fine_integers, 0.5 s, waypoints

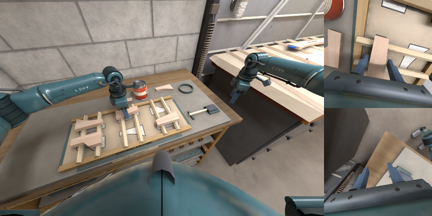R 575 -399 86, 1 0 -100, -90 45 -1, 53. L 488 187 61, 0 -1 -100, -93 -36 0, 53. Base. Head 0 46. Camera 110 0 484, 69 0 -72, 0 -100 0
57465,-39929,8599,-16506,26666,-68,5265,48815,18744,6140,25842,-17744,164,5299,0,0,0,-5,8028

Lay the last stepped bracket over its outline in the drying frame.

57468,-39918,8602,-16508,26666,-68,5265,48899,18864,7951,25824,-17763,177,7542,9,-16,-1,15,8014
